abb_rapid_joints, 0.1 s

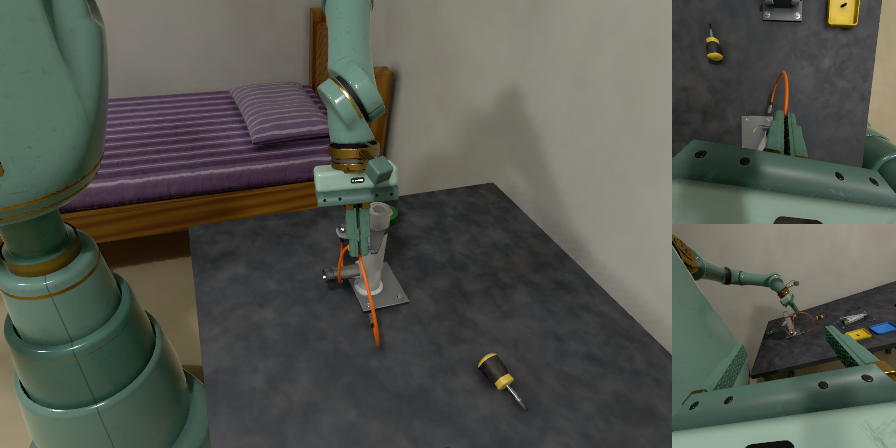R joints -10 48 -18 132 129 -51 124, 269 -87 339, 12 99 -7, 99 -12 -10, 110. L joints 7 82 -32 109 -131 59 -7, 380 452 186, 33 -4 -94, -34 -94 -8, 3. Torso joints 494. Camera 801 178 624, -68 38 -62, 45 89 5
T_ROB_R: MoveAbsJ [-9.9,48.1,-17.9,132.0,129.1,-50.9,124.3], vmax, fine, tool0;
T_ROB_R: g_MoveTo 110.0;
T_ROB_L: MoveAbsJ [7.2,81.7,-32.0,109.1,-131.2,58.7,-7.0], vmax, fine, tool0;
T_ROB_L: g_MoveTo 3.5;
Set_torso [494.2];

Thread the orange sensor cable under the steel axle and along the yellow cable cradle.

T_ROB_R: MoveAbsJ [-9.8,48.1,-17.9,132.0,129.1,-51.0,124.4], vmax, fine, tool0;
T_ROB_L: MoveAbsJ [8.4,79.0,-32.3,107.4,-133.0,60.3,-7.3], vmax, fine, tool0;
T_ROB_L: g_MoveTo 0.3;
